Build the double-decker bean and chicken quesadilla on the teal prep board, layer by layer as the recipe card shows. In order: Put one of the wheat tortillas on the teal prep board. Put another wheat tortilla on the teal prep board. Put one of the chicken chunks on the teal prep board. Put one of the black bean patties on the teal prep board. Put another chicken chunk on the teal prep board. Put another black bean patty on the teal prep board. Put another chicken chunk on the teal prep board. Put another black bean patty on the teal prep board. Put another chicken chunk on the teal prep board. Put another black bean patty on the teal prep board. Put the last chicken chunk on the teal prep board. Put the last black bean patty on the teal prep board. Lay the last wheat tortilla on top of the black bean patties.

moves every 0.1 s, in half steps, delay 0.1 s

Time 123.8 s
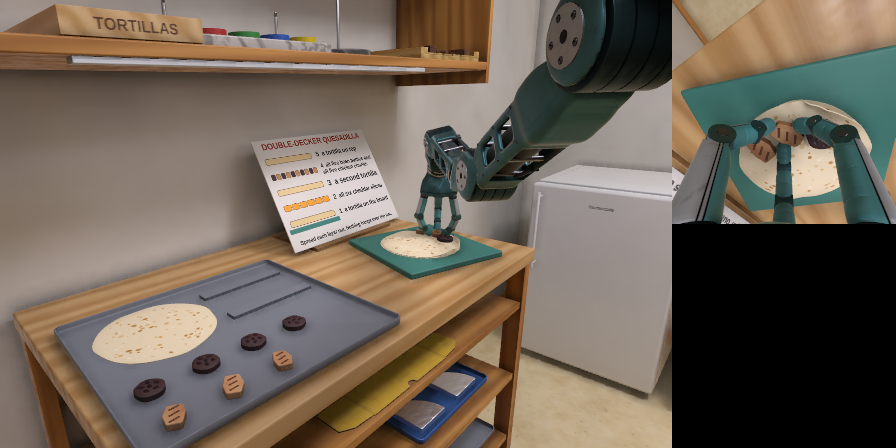C517 R566587523500600500476500403026t500479652i518511652m481511652e567536440

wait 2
Rt500502499i496498498m504498498
R500498500t500491500i507504500m493504500
Rt500483501i514508501m486508501
Rt500483501i515509501m485508501
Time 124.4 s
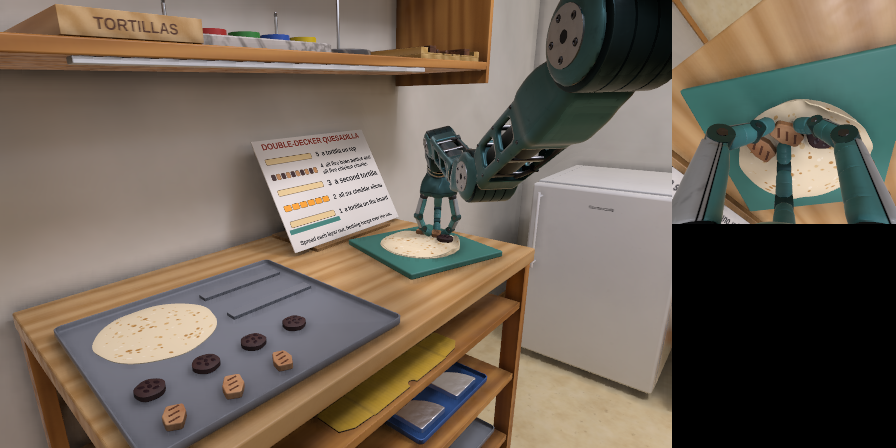C517 R566587523500600500476500403029t500477652i520511652m480512652e567537440

Rt500491500i510506500m491505500
Ri504502500m496502500
hold
R499496498
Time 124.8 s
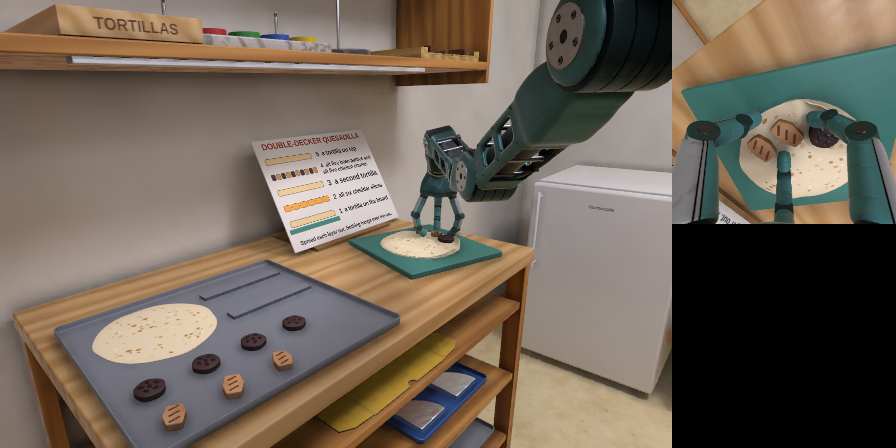C517 R566587523500600500476500403060t500462652i533519652m467519652e567537440

R497478497
R491460489
R469458463500496500500
R448470434499492498500
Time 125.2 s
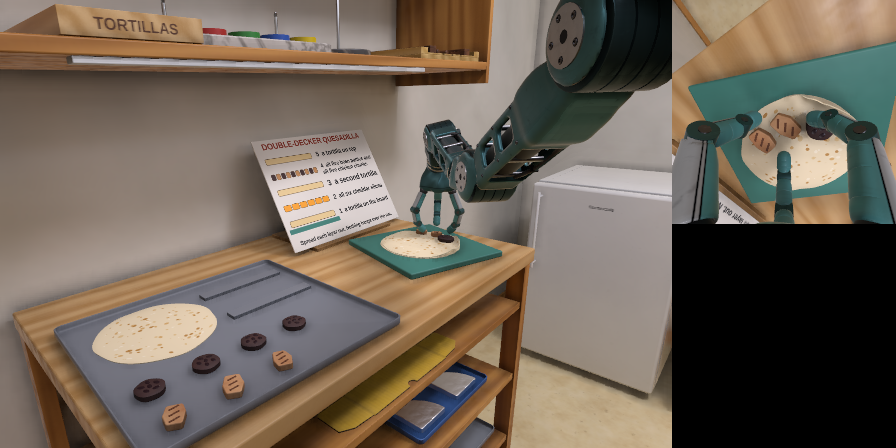C517 R565582522500600500476500403061t500462652i533519652m467519652e566537440

R435484419499492498500
R432494414498492501500
R430500412498490501500
R430502412497488500500
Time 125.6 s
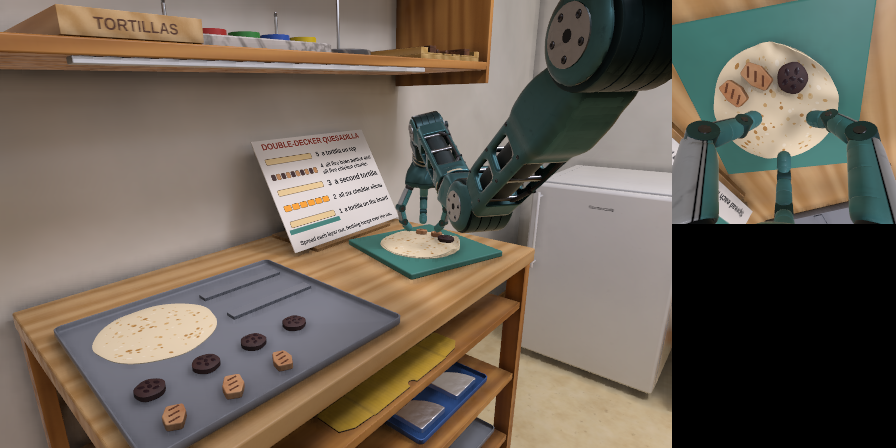C517 R552578506500600501482501402061t500462652i533519652m467519652e560549429

R432502414497486500500
R430502412497486500500
R432502411499484498500
R430500412499484498500
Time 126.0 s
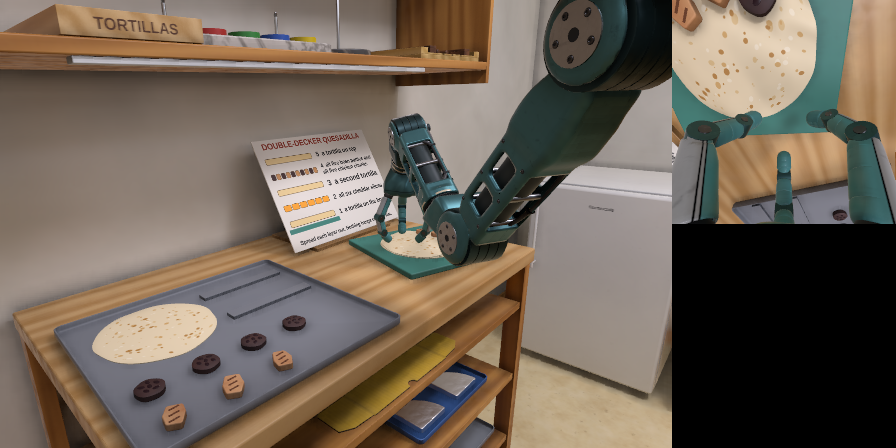C517 R537578487500600501492501400061t500462652i533519652m467519652e554557417

R430500412497484500500
R432500414498482501500
R432502414498480501500
R432502414497478500500
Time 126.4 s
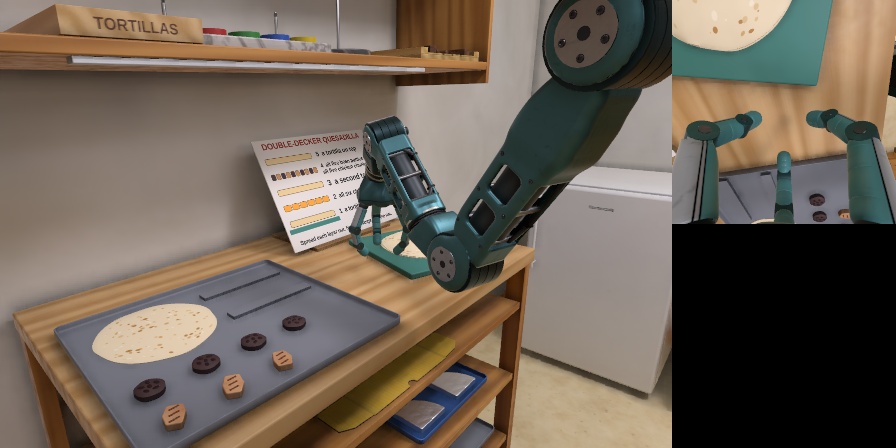C517 R522578468500600501505501400061t500462652i533519652m467519652e549563406

R432500414497478500500
R432500414498478501500
R432500414498478501500
R433500413498478501500
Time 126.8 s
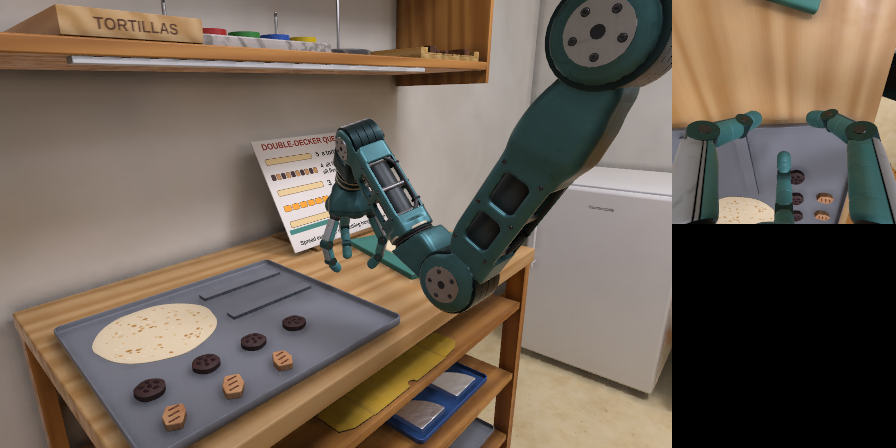C517 R506578449500600501521501402061t500462652i533519652m467519652e544565397

R432500414500476500500
R433502415500476500500
R437514420497476500500
R444528429497478500500
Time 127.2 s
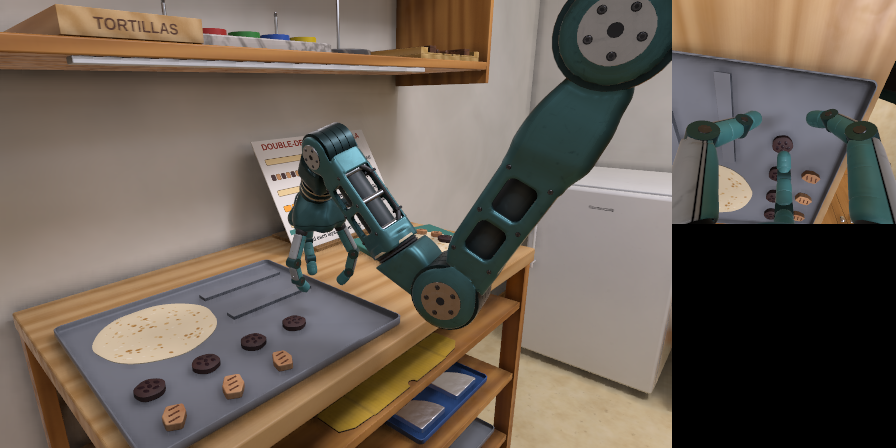C517 R491578430500600501538501408061t500462652i533519652m467519652e539566388

R464540457498488501500
R487542485
R499528498
R500512500
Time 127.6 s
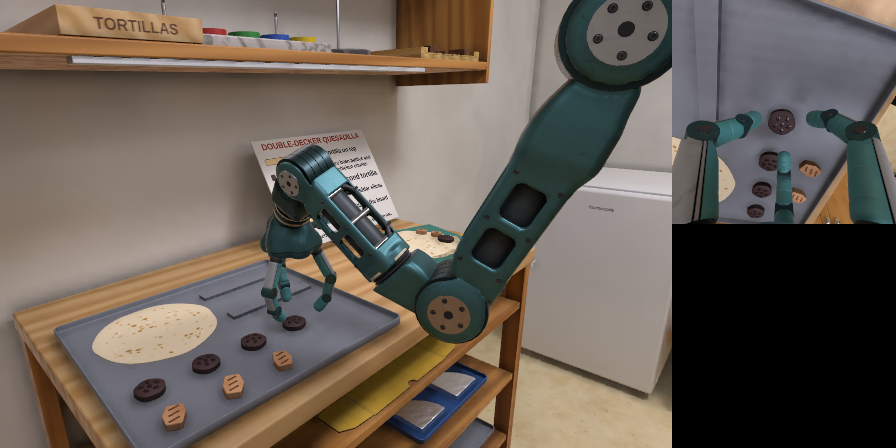C517 R483586420501600500547500412061t500462652i533519652m467519652e540567383

R500504500
hold
hold
hold
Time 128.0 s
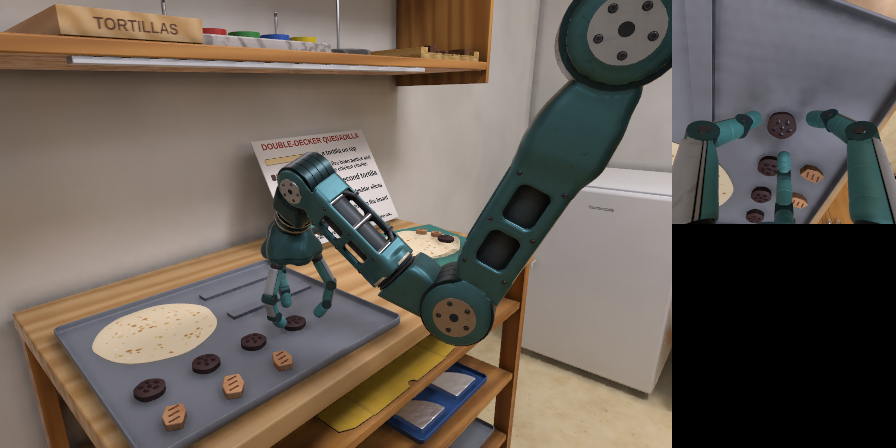C517 R483588419500600500547500412061t500462652i533519652m467519652e541568382

R498514501t500505500i495497500m505497500
R496528501500498500500t500511500i490495500m510494500
R496524501t500512500i490494500m510494500
R498510501t500501500i498499500m502499500
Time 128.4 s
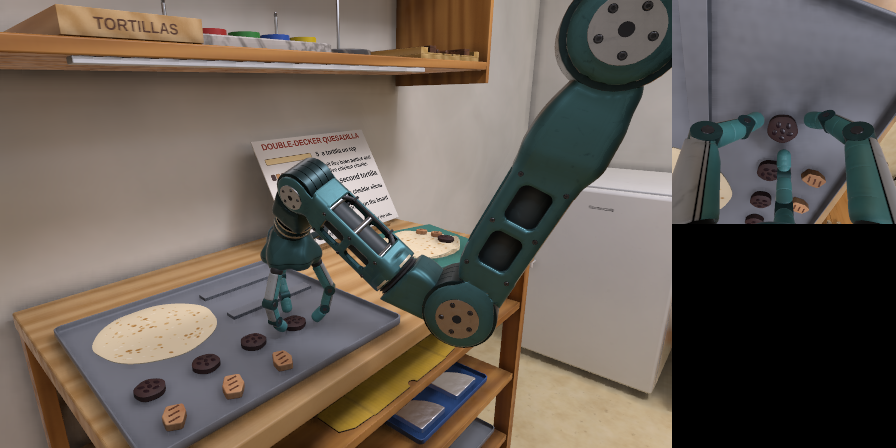C517 R483591420500600500548500412050t500467652i529517652m471517652e542568382

Rt500505499i493496498m507496498
Rt500504500i497498500m504498500
Rt500503499i497498499m503498499
Rt500505498i494496497m506496497
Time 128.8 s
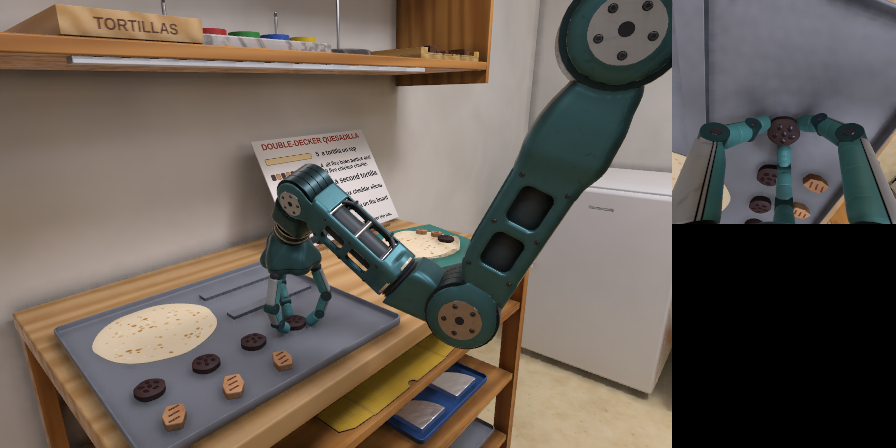C517 R482592420500600500548500412037t500473652i523513652m477513652e543568382

Rt500508496i490494495m510494495
Rt500507497
R500496500
R500478500i491495497
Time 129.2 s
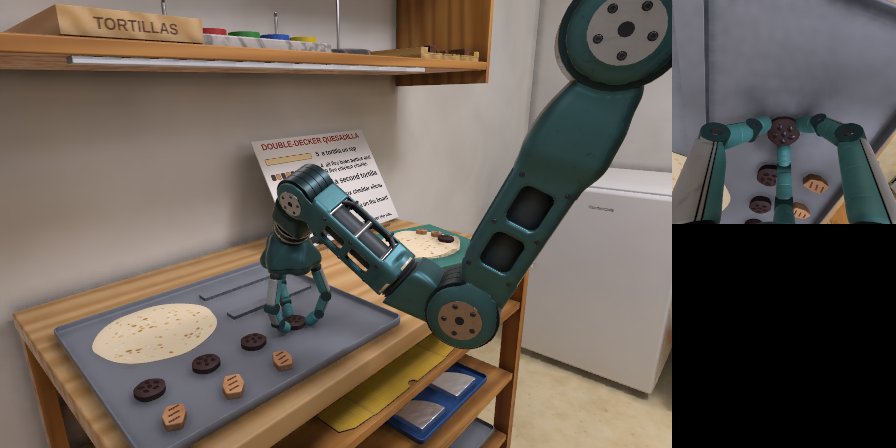C517 R482592420500600500548500412035t500474651i522513651m478513651e543568382

R503456503500502500500m509495497
R514438517500506500500
R528432537500512500500
R547454560500520500500
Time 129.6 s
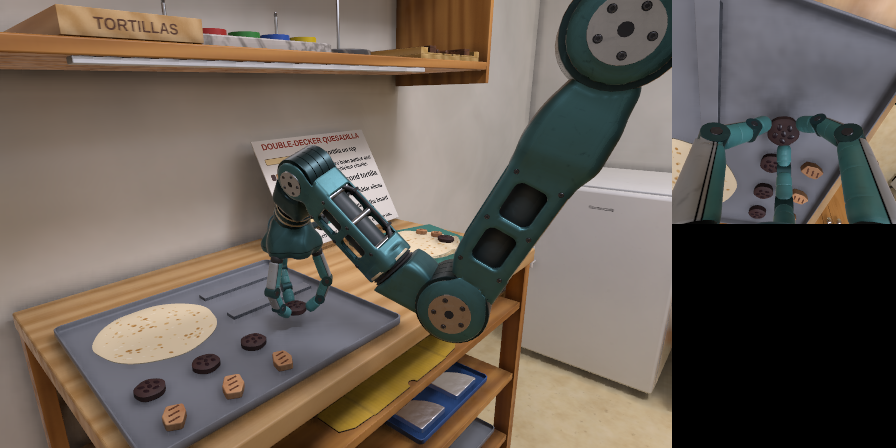C517 R484583421500600500546500411035t500474651i522513652m478513652e539567384

R562484578500526500500
R568498586499528498500
R568500586500528497500
R567500585502528499500
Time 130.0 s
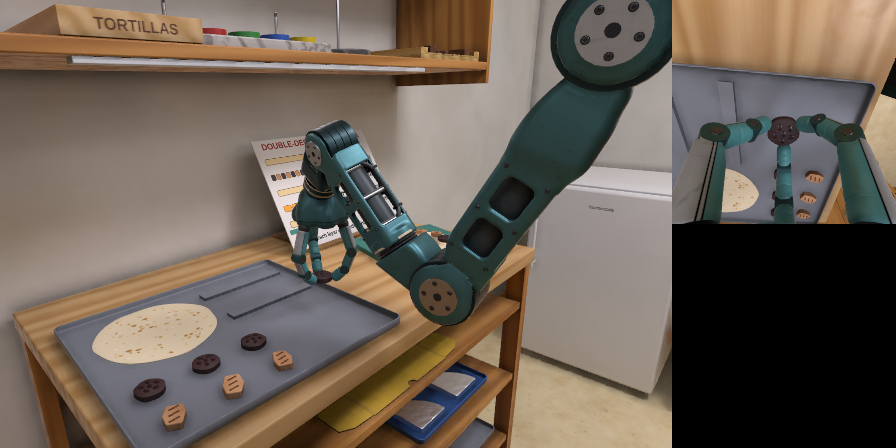C517 R496577437499600499529500404035t500474651i522513652m478513652e540565392

R566500583502528499500
R567500585502526499500
R567500585502524499500
R567500585500524500500
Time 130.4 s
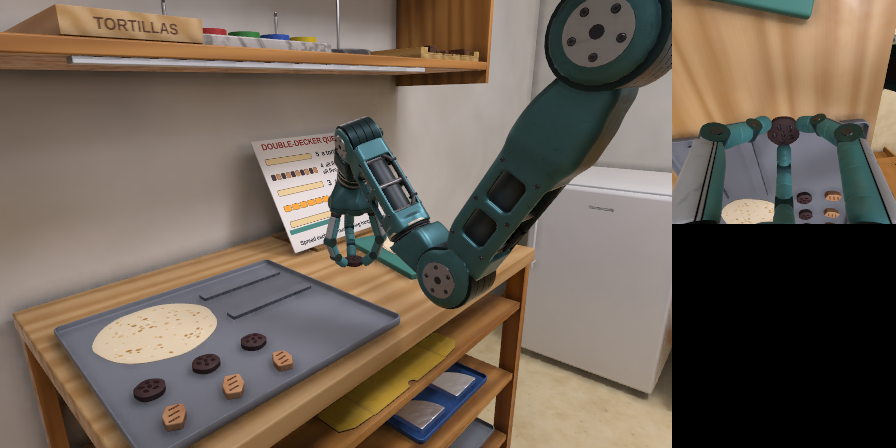C517 R511577455500600500509500400035t500474651i522513652m478513652e545564401

R567500585501524502500
R567500585503524500500
R567498585502524499500
R567498585502522499500
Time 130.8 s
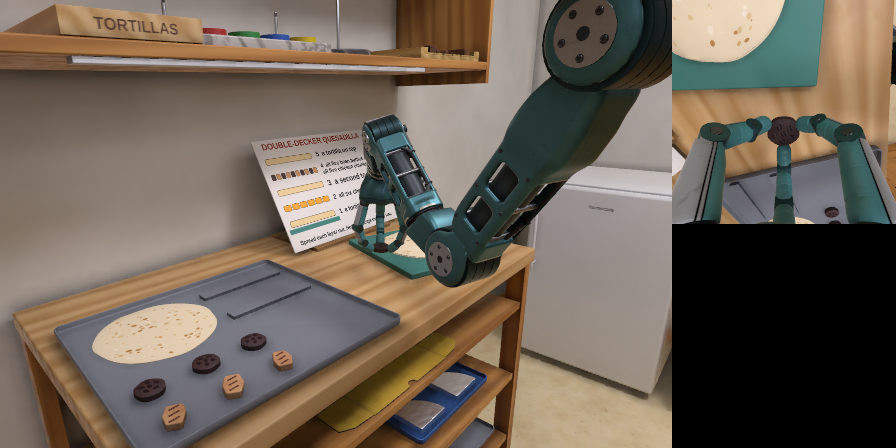C517 R526578474499600500490499400035t500474651i522513652m478513652e550560411

R567500585502520499500
R567500585502518499500
R567500585503516500500
R566500583503516500500
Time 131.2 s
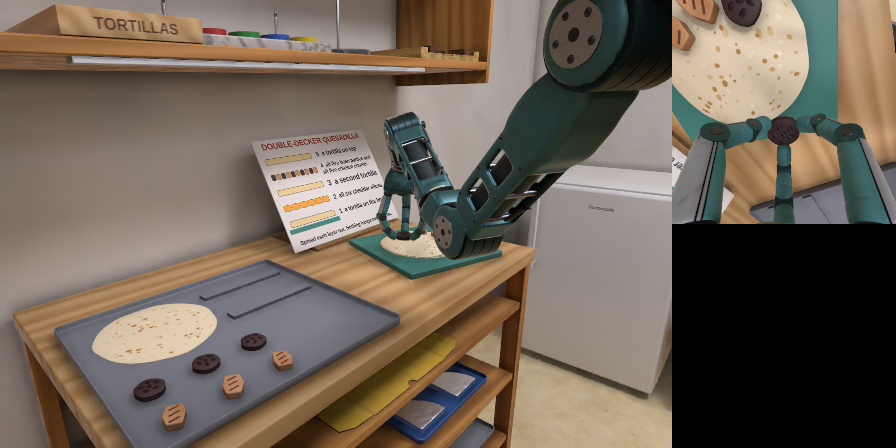C517 R542578493500600499475499403035t500474651i522513652m478513652e555554422

R561504580502516499500
R545518561502512499500
R529532538503508500500
R514540520
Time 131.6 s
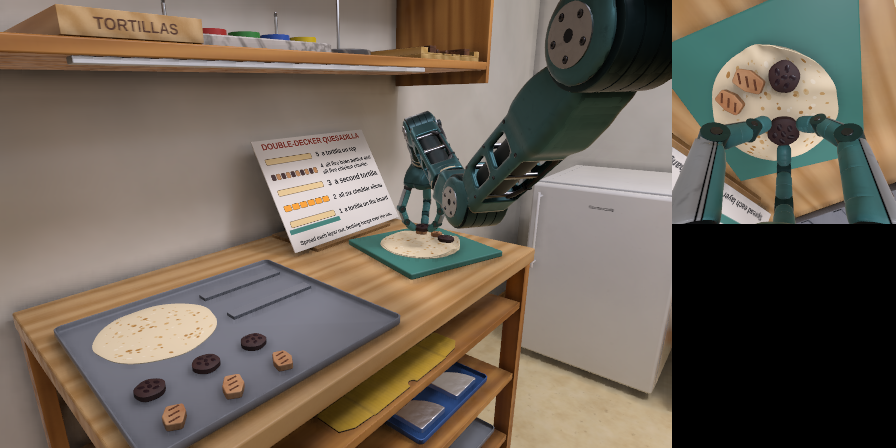C517 R555579509500600499464499407035t500474651i522513652m478513652e560545433

R502538506
R500524500
hold
hold
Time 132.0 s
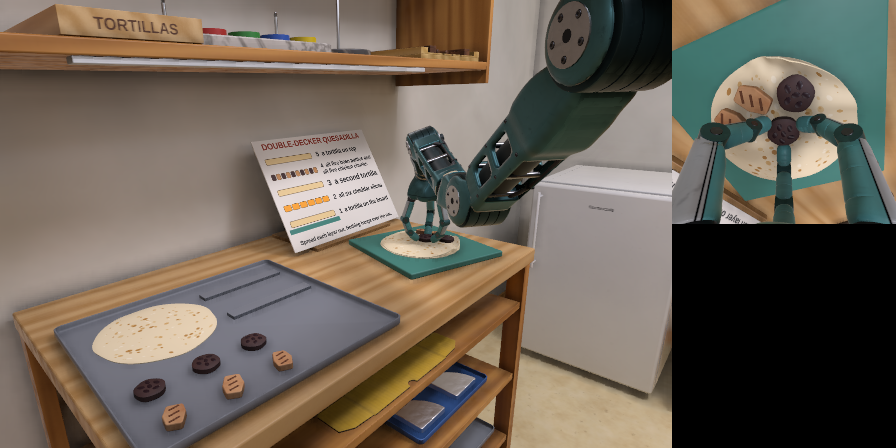C517 R557587512500600500463500407035t500474651i522513652m478513652e561545432

hold
Rt500503499i495497498m505497498
Rt500501500i499500500m501500500
Rt500499500i501500500m499500500
Rt500498500i501501500m499501500
Rt500498500i502501500m498501500
Rt500497500i502501500m498501500
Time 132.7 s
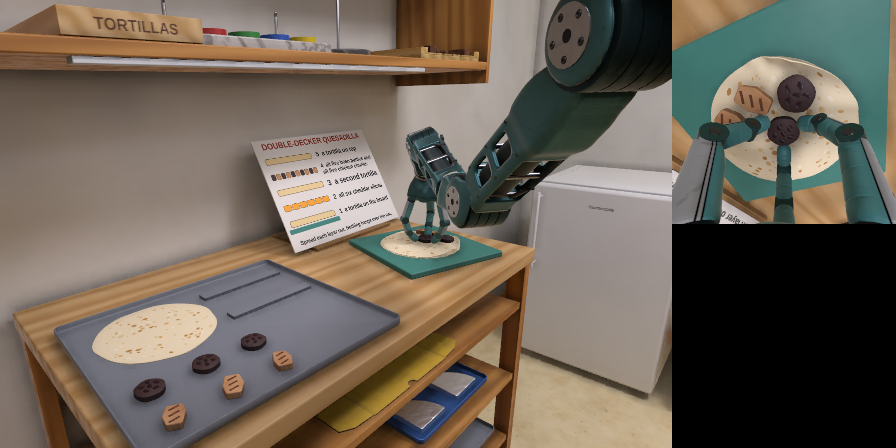C517 R557587512500600500463500407038t500472652i523514652m477514652e561546432

Rt500494500i506504500m494504500
hold
Rt500496500i505503500
Rm498501500
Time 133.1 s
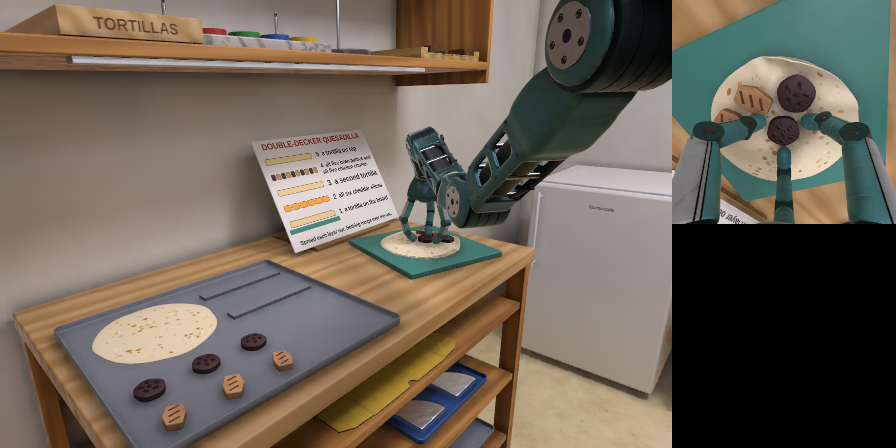C517 R557587512500600500463500407049t500466652i528516652m472516652e561546432

R499488498m499501500
R498466494
R484456474500498500500
R463464442500496500500
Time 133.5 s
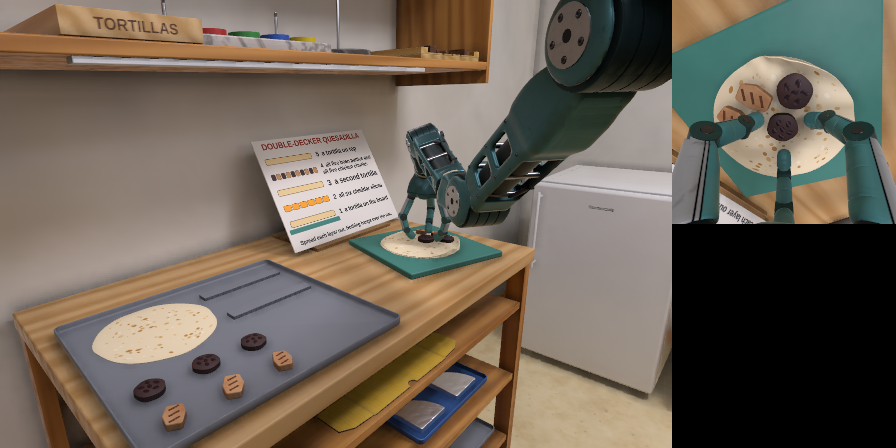C517 R557583511500600500463500407054t500465652i531518652m470518652e561545432

R448478418499494498500
R445490408499492498500
R442498405497492500500
R441502403497492500500
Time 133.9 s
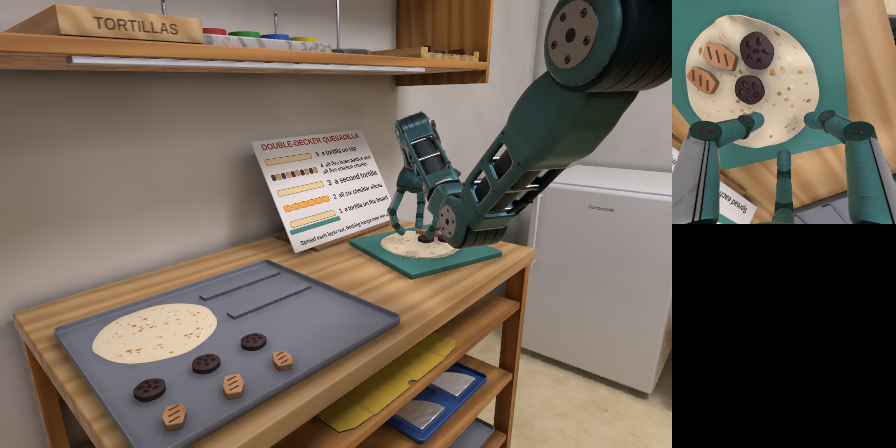C517 R547578496500600501467501406054t500465652i531518652m469518652e556553423

R441502406497490500500
R441502406497488500500
R440502405498486501500
R441500403498484501500
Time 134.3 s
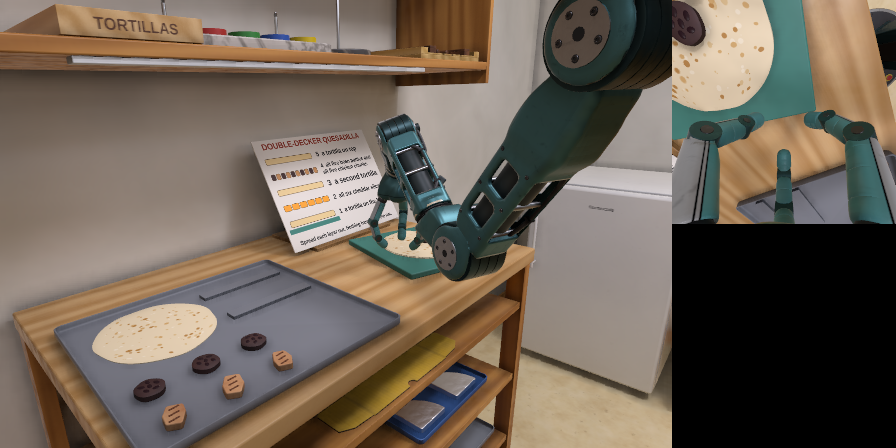C517 R534578475500600501474501403054t500465652i531518652m469518652e552561411

R441500406497484500500
R439502408497484500500
R435502409499482498500
R430500412499478498500
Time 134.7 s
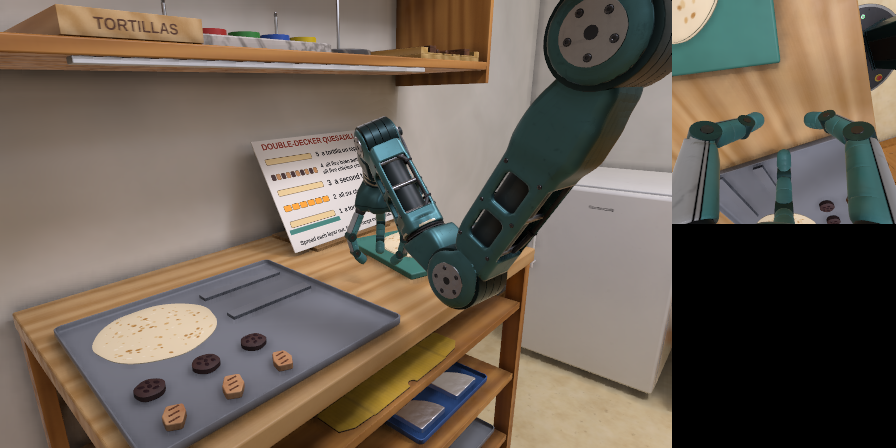C517 R520578455500600501486501401054t500465652i531518652m469518652e548565399

R427500415498476501500
R428502416498476501500
R430500415498476501500
R433500413498474501500
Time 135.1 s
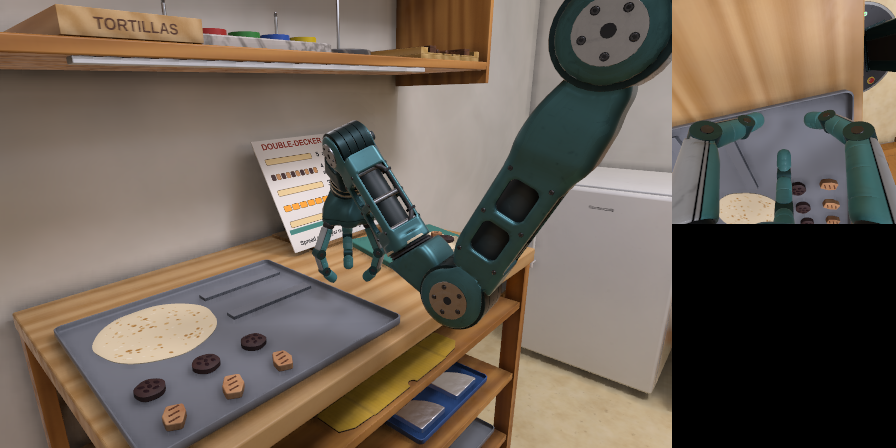C517 R505578436500600501503501400054t500465652i531518652m469518652e543567390

R439500408498470501500
R448500403497468500500
R456500399497466500500
R458500399498464501500
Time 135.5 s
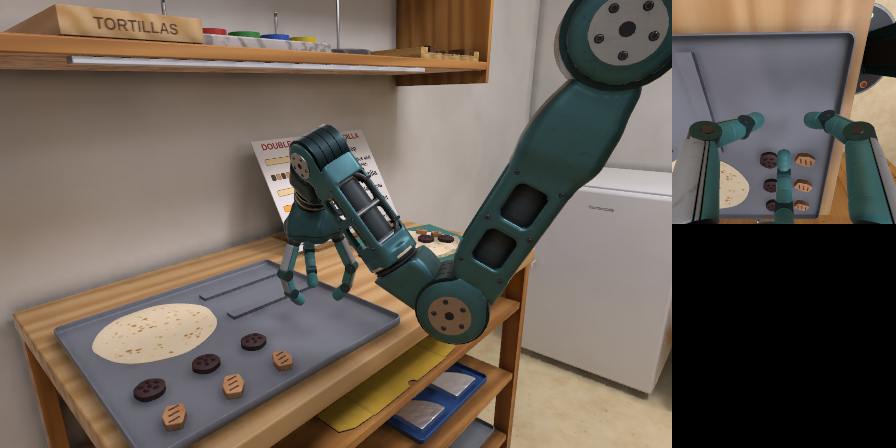C517 R491578415500600501525500403054t500465652i531518652m469518652e539567381

R462508407498468501500
R466524421498478501500
R477536447498494501500
R490542475500510500500
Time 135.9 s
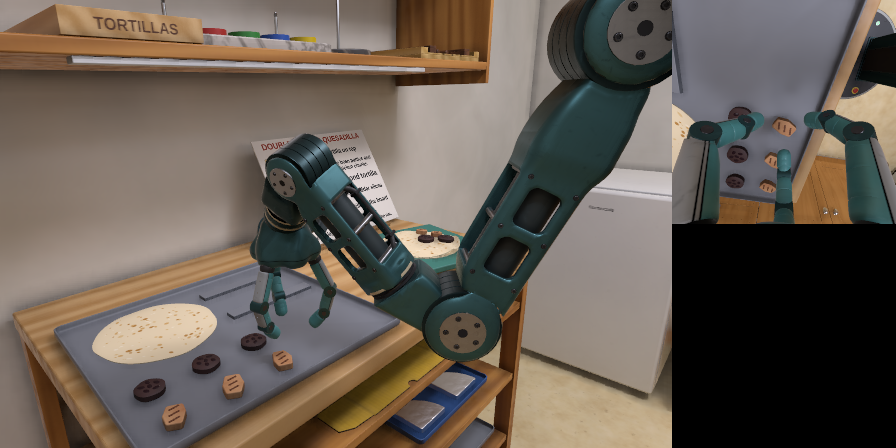C517 R482580395500600501546500411054t500465652i531518652m469518652e539568373

R498534494500514500500
R500520500
R500506500498502501500
hold
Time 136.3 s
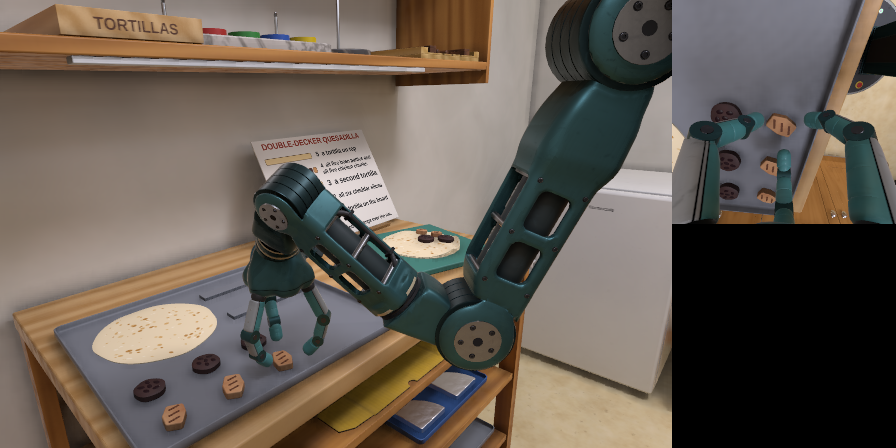C517 R481588392500600500541500409054t500465652i531518652m469518652e541569371

hold
R497514503500492500500t500502500i498499500m502499500
R495528504500486500500t500507500i493496500m507496500
R498524504500490500500t500511500i490494500m510494500
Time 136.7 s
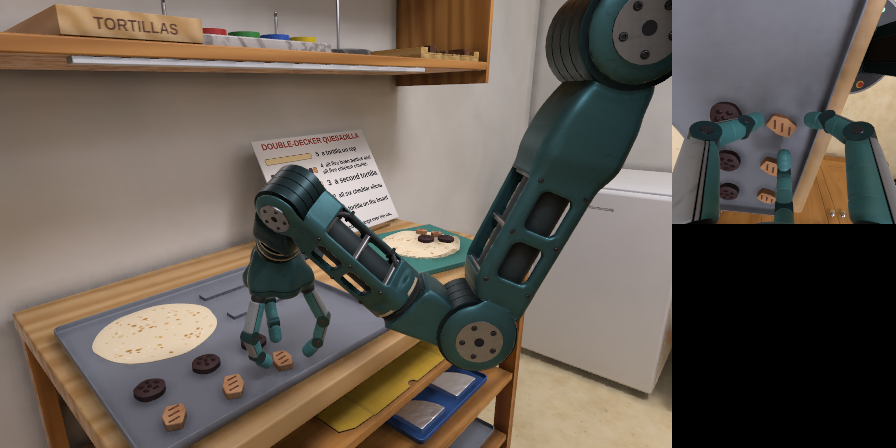C517 R481589392500600500543500409054t500465652i531518652m470517652e542569371

R500510503t500511500i490494500m510494500
R500502500t500501500i499499500m501499500
Rt500504499i494497498m506497498
Rt500507498i490494496m510494496
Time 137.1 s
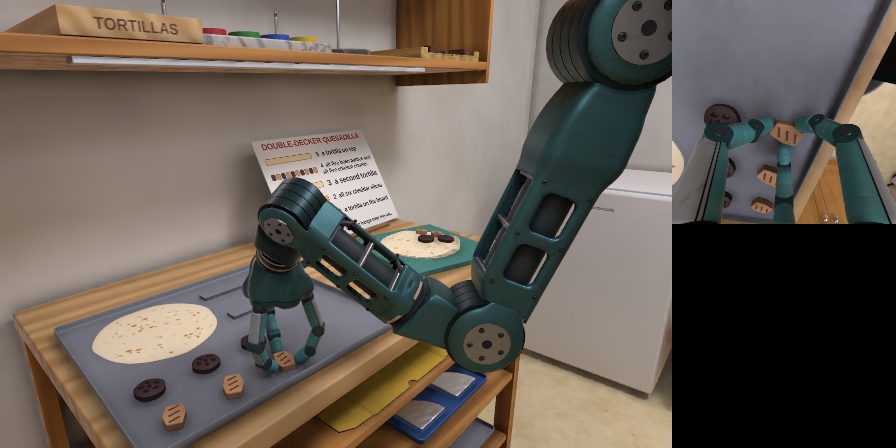C517 R480592392500600500547500411032t500476652i521512652m479512652e544570372

Rt500509497i489494495m511493495
hold
Ri491495496m509495496
R500496500
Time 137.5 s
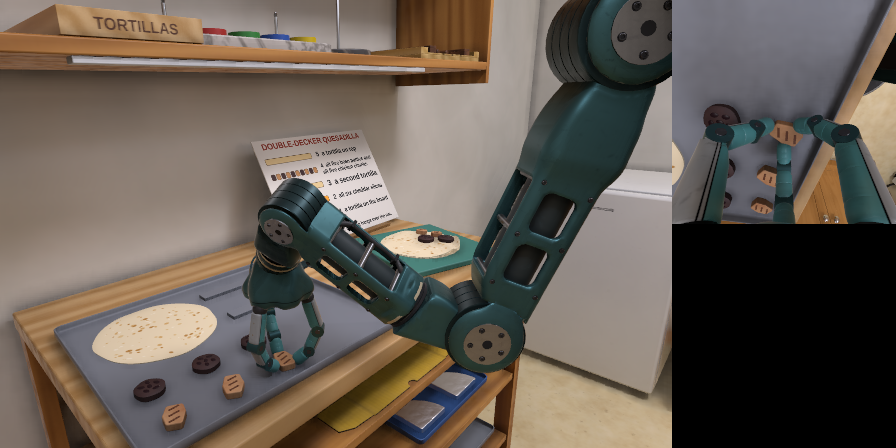C517 R480592392500600500546500411027t500478651i519511651m481511651e544570371

R500478500500496500500
R500456503500494500500
R507438518
R518434537500504500500
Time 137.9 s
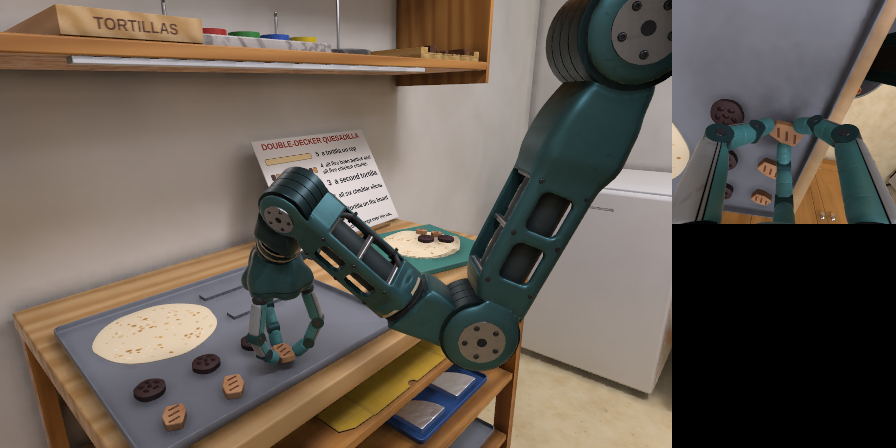C517 R480587392500600500549500413027t500478651i519511651m481511651e542569372

R529456564500518500500
R539484588500530500500
R543496599499536498500
R544500601499536498500
